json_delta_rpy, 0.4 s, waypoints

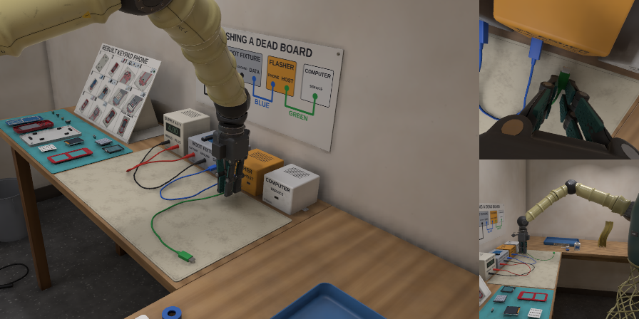R 865 -359 846, 0 0 -100, -18 -98 0, 15. Camera 73 -952 1371, 74 53 -41, 59 -80 4

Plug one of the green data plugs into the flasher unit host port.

{"arm": {"position": {"x": 28.1, "y": -5.9, "z": -0.9}, "rotation": {"roll": 0.0, "pitch": -0.3, "yaw": 0.0}, "grip": 0.00}}
